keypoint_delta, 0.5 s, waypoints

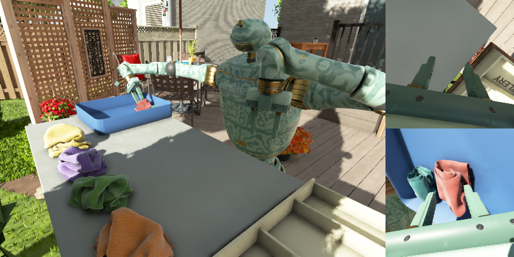R -314 364 1291, 45 78 -43, -56 62 55, 50. L 208 260 591, 0 100 0, 86 0 -51, 50. Base. Camera 1232, 0 39 92, 100 -1 0

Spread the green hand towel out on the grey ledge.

R533422467440576559420519577 L500500500 B500500500
